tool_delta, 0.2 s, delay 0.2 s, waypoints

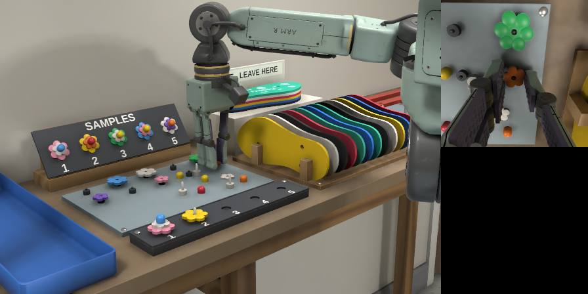R -21 332 1034, 0 100 0, 76 0 65, 22. Base. Camera 357, -1 29 96, 100 3 0

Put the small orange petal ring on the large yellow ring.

R500500489500500499494 B500500500
